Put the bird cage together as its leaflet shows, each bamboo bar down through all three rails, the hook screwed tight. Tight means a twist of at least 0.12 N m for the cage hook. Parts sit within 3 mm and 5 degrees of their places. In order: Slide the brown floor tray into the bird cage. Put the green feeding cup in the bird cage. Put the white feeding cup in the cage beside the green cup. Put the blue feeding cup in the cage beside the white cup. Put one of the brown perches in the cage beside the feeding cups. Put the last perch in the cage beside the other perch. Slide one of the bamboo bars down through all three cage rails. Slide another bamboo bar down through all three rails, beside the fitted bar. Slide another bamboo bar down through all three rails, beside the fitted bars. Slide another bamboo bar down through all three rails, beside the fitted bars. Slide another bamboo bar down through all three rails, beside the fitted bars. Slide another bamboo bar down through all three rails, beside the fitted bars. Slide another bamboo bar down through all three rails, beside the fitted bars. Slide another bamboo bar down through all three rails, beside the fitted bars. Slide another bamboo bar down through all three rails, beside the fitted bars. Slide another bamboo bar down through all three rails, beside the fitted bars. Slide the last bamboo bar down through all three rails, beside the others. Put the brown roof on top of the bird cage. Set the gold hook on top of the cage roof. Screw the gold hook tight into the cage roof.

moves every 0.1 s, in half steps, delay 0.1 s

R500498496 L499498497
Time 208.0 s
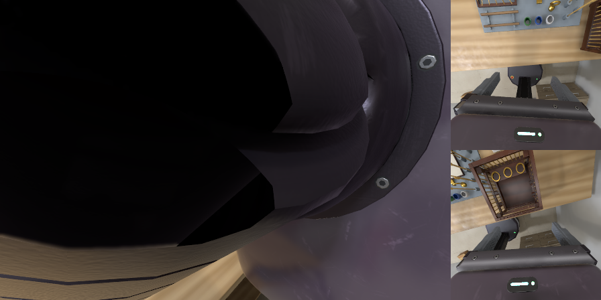C516 R548530445500600500575500566110e600445390 L481541357500600500575500567110e443450295

R489498483
R471498461 L500500496
R454498438
R444498424
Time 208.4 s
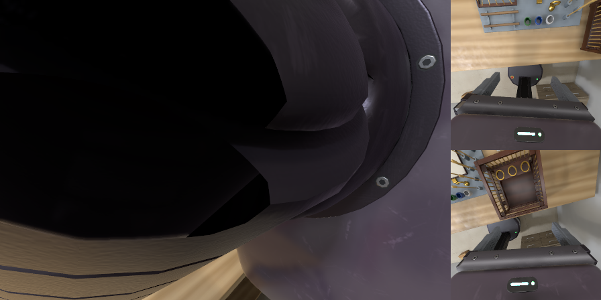C516 R543530438500600500575500566110e601445389 L481541357500600499575501567110e443450295

R446498427
R457498440
R475498463
R491498484
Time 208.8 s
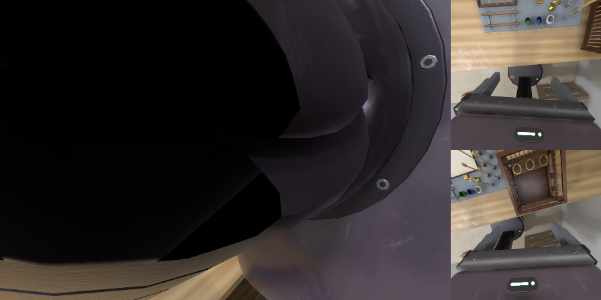C516 R533530425500600500575500566110e599444389 L481541356500600500575500567110e443450295

hold
hold
hold
hold
